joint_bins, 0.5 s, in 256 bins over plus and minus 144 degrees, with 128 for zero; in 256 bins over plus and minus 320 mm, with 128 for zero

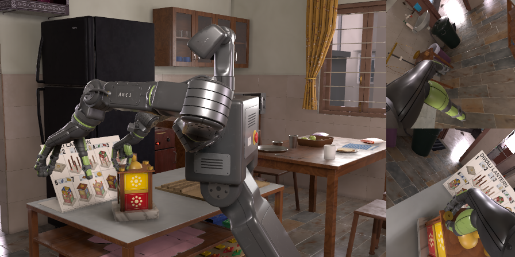R joints 105 54 -112 124 54 -68 83, 466 -192 209, 0 1 -100, 100 -4 0, 15, tips 9 33 124, 25 63 125, 6 63 125, -10 40 62, -21 39 56. L joints 57 119 -45 134 96 -56 26, 313 399 326, 1 0 -100, -100 0 -1, 96, tips 15 12 123, 21 -106 124, 4 -106 125, -13 -107 122, -28 -104 102. Torso joints 447. Base. Camera -312 1326 574, 31 -94 -12, -95 -31 1

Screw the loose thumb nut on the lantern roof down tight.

128 131 127 128 129 135 118 0 128 128 128 128 128 128 128 128 128 128 128 126 128 128 127 128 128 128 128 128 128 128 255 128 128 128 128 128 128 128 128 128 128 128 128 128 128 128 129 128 128 128
